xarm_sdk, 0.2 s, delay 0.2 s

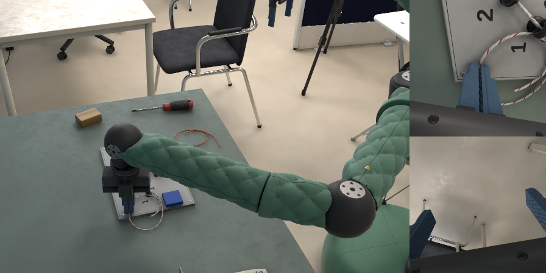R 642 12 991, 0 0 -100, 0 100 0, 110. L 520 935 824, 0 0 -100, -77 -64 0, 1. Camera -138 1547 1724, 46 -65 -60, -80 -60 4
right.set_servo_cartesian([641.6, 12.1, 990.8, -179.9, -0.1, 180.0])
right.set_gripper_position(850)
left.set_servo_cartesian([520.4, 934.6, 823.8, 180.0, 0.3, -50.5])
left.set_gripper_position(10)

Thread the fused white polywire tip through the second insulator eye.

right.set_servo_cartesian([641.6, 12.2, 990.8, -179.9, -0.1, 180.0])
left.set_servo_cartesian([521.1, 934.0, 824.0, 180.0, 0.2, -51.0])
left.set_gripper_position(0)
